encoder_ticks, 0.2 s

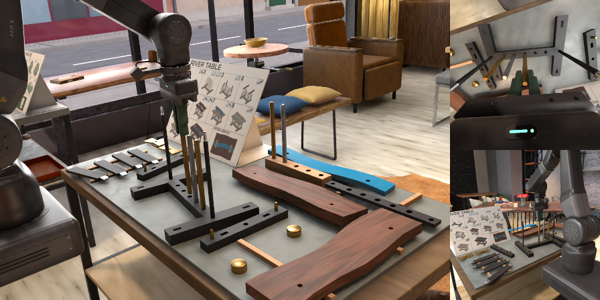R joints 8 24 101 0 55 2, 446 -117 214, 0 0 -100, 17 99 0, 11. Torso joints 492. Base. Camera -71 -1003 532, 55 76 -35, 79 -60 -8
2135,2323,3195,2049,2672,2073,11,492,0,0,2048

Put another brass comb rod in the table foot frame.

2135,2326,3200,2049,2664,2073,0,492,0,0,2048
